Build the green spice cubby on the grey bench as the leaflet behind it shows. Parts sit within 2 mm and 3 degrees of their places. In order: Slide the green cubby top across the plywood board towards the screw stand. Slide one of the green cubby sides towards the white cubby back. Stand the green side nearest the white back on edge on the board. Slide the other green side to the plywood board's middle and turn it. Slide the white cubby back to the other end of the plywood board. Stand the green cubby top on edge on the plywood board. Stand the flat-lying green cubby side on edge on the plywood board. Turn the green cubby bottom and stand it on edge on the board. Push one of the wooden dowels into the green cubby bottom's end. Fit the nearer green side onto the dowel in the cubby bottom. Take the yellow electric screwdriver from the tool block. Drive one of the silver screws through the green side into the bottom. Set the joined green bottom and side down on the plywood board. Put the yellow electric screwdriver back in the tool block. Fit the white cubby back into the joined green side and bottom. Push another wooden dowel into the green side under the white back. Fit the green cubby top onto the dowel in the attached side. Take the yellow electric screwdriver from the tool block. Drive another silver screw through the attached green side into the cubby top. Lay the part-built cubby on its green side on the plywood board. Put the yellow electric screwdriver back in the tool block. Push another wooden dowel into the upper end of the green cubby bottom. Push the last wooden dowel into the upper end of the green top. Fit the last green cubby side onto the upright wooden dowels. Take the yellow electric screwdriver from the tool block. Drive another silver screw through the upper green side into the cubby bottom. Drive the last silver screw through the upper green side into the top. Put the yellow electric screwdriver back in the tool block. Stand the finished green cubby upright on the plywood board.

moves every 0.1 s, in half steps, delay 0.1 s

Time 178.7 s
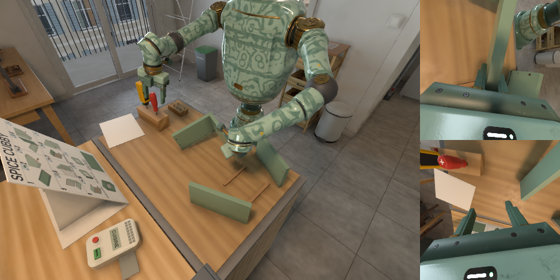C544 R442610432484599504594516471066e459575499 L527646393500582558586470541016e589575388

R432476568506438504500e447496572
R442484576506440499500e451500577
R452490583508440494500e457502581
R461496590508438490500e460498586
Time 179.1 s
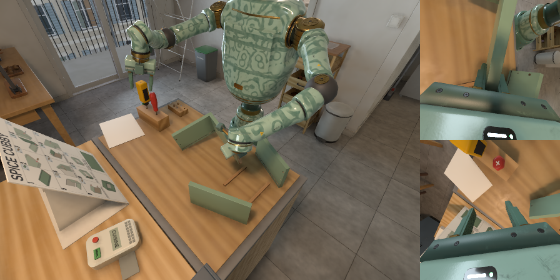C544 R427605446480598499597520516066e448575514 L527646393500582558586470541016e589575388

R468504594509438487500e466498590
R477512596510442482500e477508585
R485516592509448481500e483508580
R491516577506458484500e487500569
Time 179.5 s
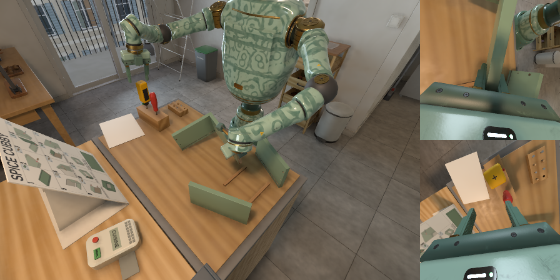C544 R420606466490599497581510557066e441575533 L527646393500582558586470541016e589575388

R494512555505470487500
R498506529503484492500
L501498502
hold
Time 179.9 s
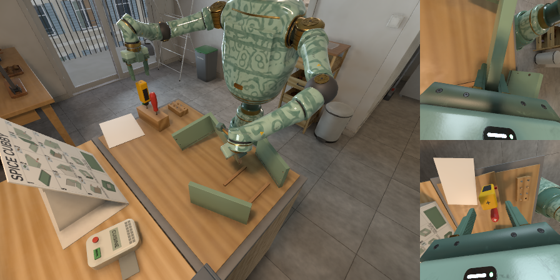C544 R418608478500600499566501575066e439575544 L527646393500582558586470541016e589575388

hold
R501500502
hold
R501502502
R500512500
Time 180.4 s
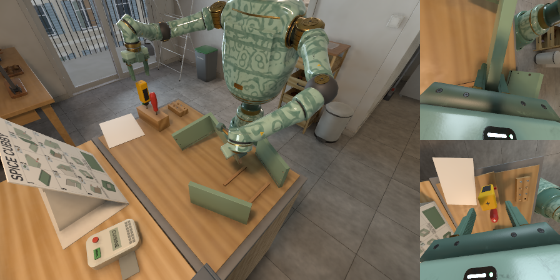C544 R419609478500600499566501575066e439576544 L527646393500582558586470541016e589575388

R498526501
R496544500503498501500
R494558501
R496560500501498502500
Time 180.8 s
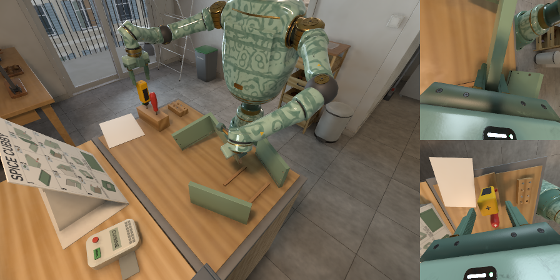C544 R418616478500600500566500575066e440579543 L527646393500582558586470541016e589575388

R496556502
R498548501
R500544500500500500500
R501540502
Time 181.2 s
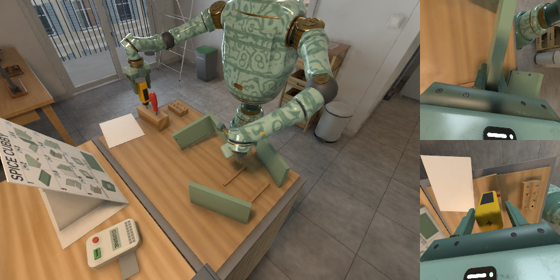C544 R417627478499600500565500576066e442586543 L527646393500582558586470541016e589575388

R501536502e513526499
R501524502
R501516502
hold
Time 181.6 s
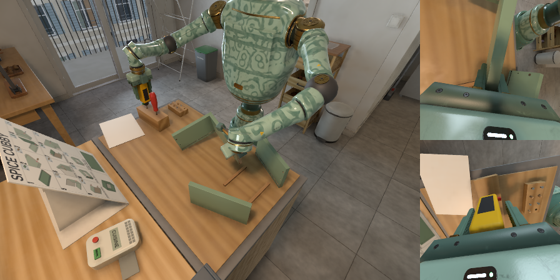C544 R417634478499600501565500576066e445591543 L527646393500582558586470541016e589575388

hold
hold
R501498502500500500460
R500498500500500500460
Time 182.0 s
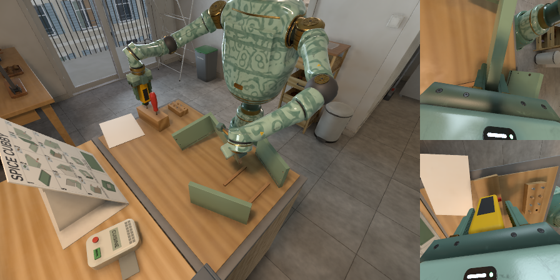C544 R417635478499600501565500576065e445592543 L527646393500582558586470541016e589575388

R500500500500500500460
R503500501500500500490
R503500501500500500490
R501500502500500500490
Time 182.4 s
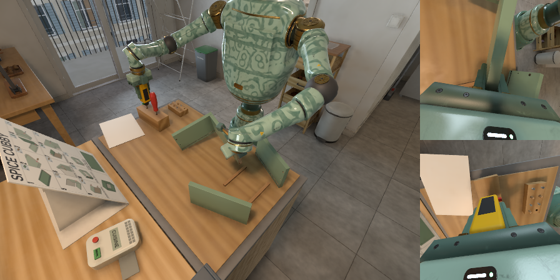C544 R417635478499600501565500576042e445592543 L527646393500582558586470541016e589575388

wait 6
R501492502
R501482502
R501456502
R501434502
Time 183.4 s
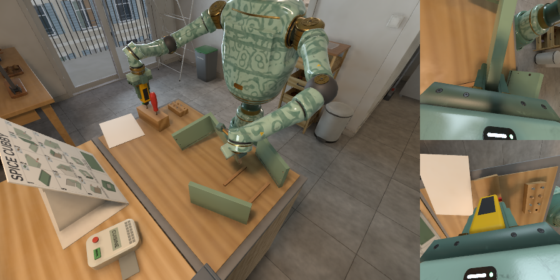C544 R417633478499600501565500576042e444591543 L527646393500581558586470541016e589575388

R501414502
R502408504
R518420511500498500500
R539444519500492500500
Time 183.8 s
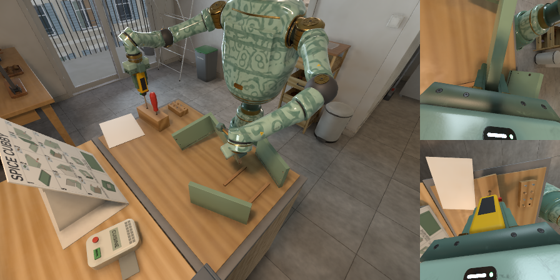C544 R417618478499600501565500576042e441581543 L527646393500582558586470541016e589575389

R567480531500488500500
R588508539499484498500e501510552
R599526545501482497500e507522554
R602528546501482497500
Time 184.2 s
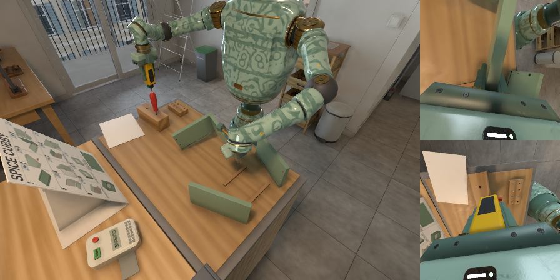C544 R430612484498600500559501581042e439578552 L527646393500582558586470541016e589575389

R605530547501482497500
R602528546501482497500
R583524539501486497500
R563518529501490497500
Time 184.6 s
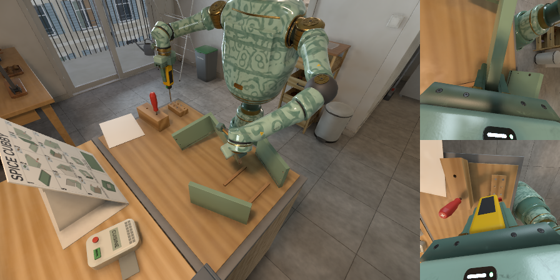C544 R451619493499600500548500588042e441581562 L527646393500582558586470541016e589575389

R538510516501494497500
R517502508
hold
hold
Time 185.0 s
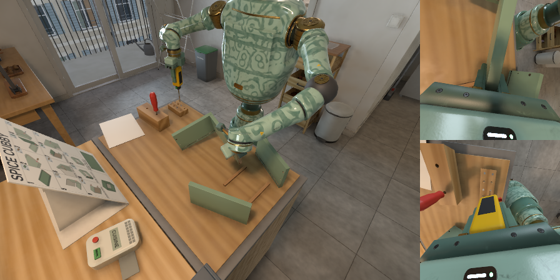C544 R459621497500600501544499590042e442582564 L527646393500582558586470541016e589575389

hold
R503500501500498500500
R503506501
R503510501497498499500
R503514503e509522509
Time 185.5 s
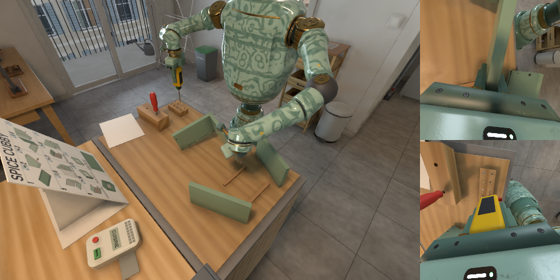C544 R460622497500600501543499590042e442583564 L527646393500582558586470541016e589575389

R503514503497500499500
R503514501
R503512501
R503508501
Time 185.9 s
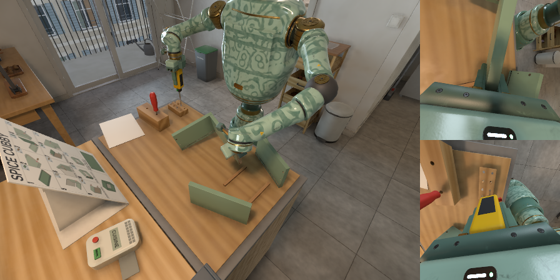C544 R460626497501600500543500590042e444587566 L527646393500582558586470541016e589575388

R501506502
R501508502
hold
hold
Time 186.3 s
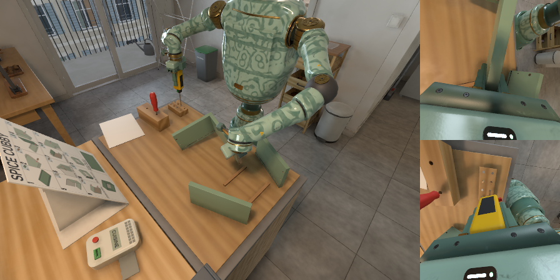C544 R460627497501600499543500590042e444587566 L527646393500582558586470541016e589575388

hold
R501502502
R501496502
R501486502
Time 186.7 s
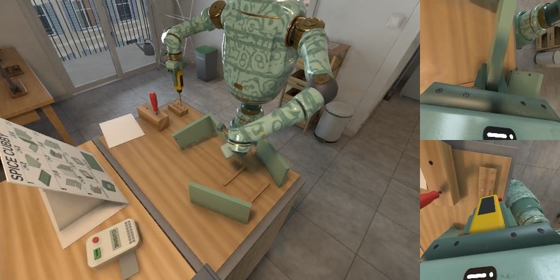C544 R460627497501600499543500590042e444587566 L527646393500582558586470541016e589575388

R501472502
R501460502
R501452502
R500448500500498500500
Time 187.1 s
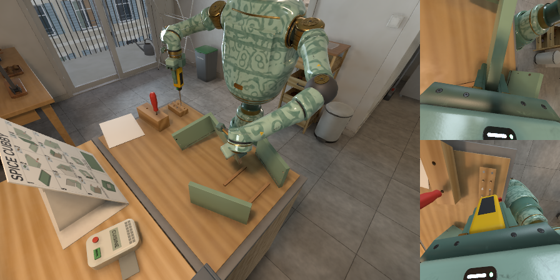C544 R460622497501600499543500590042e442584565 L527646393500582558586470541016e589575388

R500458500
R501474502
R501486502
hold
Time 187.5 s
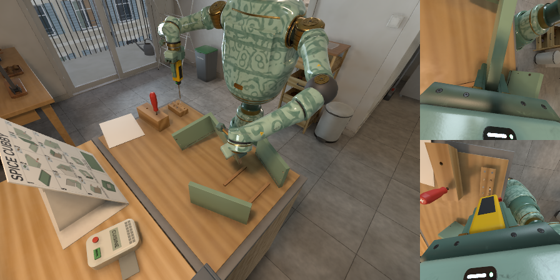C544 R460614497501600500542500591042e440578564 L527646393500582558586470541016e589575388

hold
hold
R506490499495502494500
R516484497490506483500
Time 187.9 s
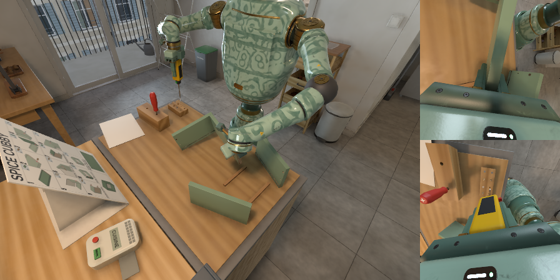C544 R460613497502600499542500591042e440578564 L527646393500582558586470541016e589575388

R528480494482512469500
R539478489477516458500e516526541
R546486486473518451500
R546500481473520449500
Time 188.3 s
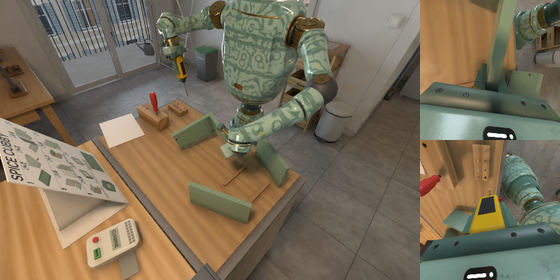C544 R466610495525595484551501586042e442580570 L527646393500582558586470541016e589575389

R545518478473522449500
R544532476473526449500
R542544472473528451500
R540552471473530451500
